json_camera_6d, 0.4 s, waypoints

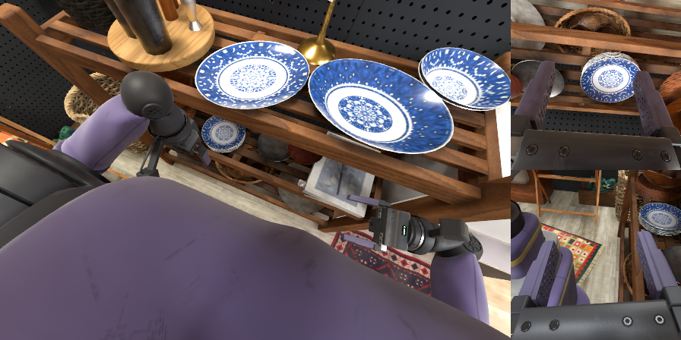R 193 96 342, -96 -23 17, 27 -94 20, 68. L -151 -38 406, 0 37 93, -91 -37 15, 68. Camera 1145, 0 -37 -93
{"right": {"position": [0.193, 0.096, 0.342], "rotation": [-0.114, -0.241, -0.964, 0.266, -0.942, 0.204], "gripper": 0.068}, "left": {"position": [-0.151, -0.038, 0.406], "rotation": [-0.404, 0.849, -0.342, -0.915, -0.374, 0.151], "gripper": 0.068}}

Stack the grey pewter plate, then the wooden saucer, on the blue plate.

{"right": {"position": [0.181, 0.122, 0.332], "rotation": [-0.113, -0.239, -0.965, 0.263, -0.943, 0.203], "gripper": 0.068}, "left": {"position": [-0.151, -0.037, 0.406], "rotation": [-0.404, 0.849, -0.340, -0.915, -0.374, 0.151], "gripper": 0.068}}
